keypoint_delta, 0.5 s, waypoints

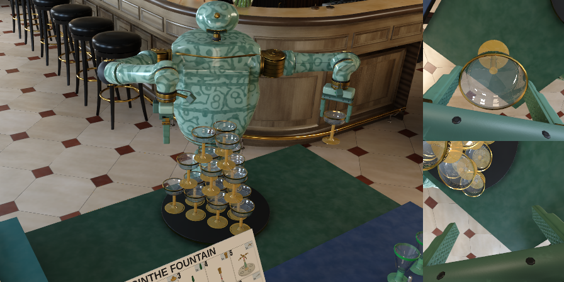R -130 744 1448, 0 100 1, 6 1 -100, 110. L 504 770 1672, 2 100 2, -89 0 46, 89. Base. Camera 1136, 1 47 88, 100 -3 0

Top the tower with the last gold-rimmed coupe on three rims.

R404510435499500499498500499 L366435363506501495497498500 B500500500
